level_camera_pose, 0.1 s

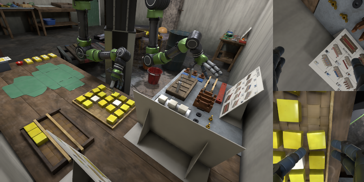R -79 541 752, 0 100 0, 47 0 89, 48, tips 0 -33 145, 12 32 147, -12 32 147. L 480 336 681, 60 56 -57, 19 59 79, 126, tips 0 75 145, 12 -74 147, -12 -74 147. Base. Camera 622, 6 58 81, 99 -11 0
R480635438500600500547500589048t500500500i500500500m500500500 L620584420560556443519559579126t500500500i500500500m500500500 B500500500

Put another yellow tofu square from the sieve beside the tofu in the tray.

R481641438500600500547500589051t500498500i500502500m500502500
